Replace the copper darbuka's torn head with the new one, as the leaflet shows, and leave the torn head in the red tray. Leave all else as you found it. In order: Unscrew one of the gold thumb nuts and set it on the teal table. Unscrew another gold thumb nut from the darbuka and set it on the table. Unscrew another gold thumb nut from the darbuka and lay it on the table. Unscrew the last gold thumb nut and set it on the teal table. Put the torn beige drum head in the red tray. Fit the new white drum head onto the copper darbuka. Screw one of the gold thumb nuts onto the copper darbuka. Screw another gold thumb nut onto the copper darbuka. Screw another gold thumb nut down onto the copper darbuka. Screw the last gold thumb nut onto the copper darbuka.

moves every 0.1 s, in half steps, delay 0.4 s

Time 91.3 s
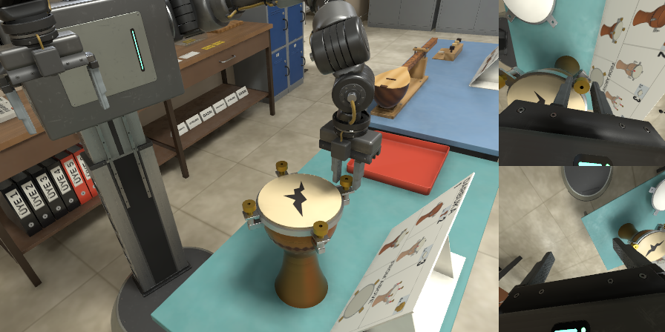C535 R418561384500600500580500561110e362483354 L540620399500600500576500434035e534525456

L500500500499628498500e502500503
L500500500499626498500
L500500500500626500500e501502502
L500498500500626500500
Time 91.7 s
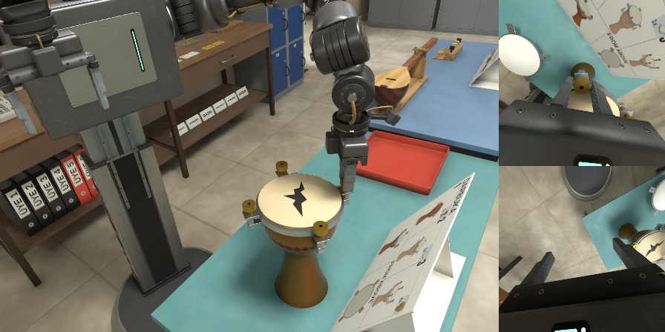C535 R418561384500600500580500561110e362483354 L540620400500600500498500400035e534526456

L500500500500626500500e502504503
L498500501500626500500e503508500
L498500501500626500500
L500500500500626500500e500500500
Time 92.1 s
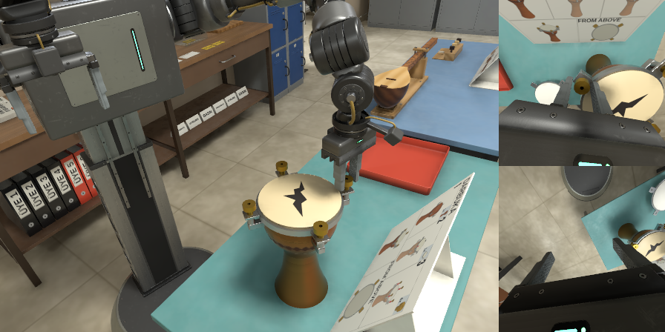C535 R418561384500600500580500561110e362483354 L540620399500600500415500448035e534525456

L500500500500626500500e499500498
L500500500500626500500e500500500
L500498500500618500500
L500498500500576500500
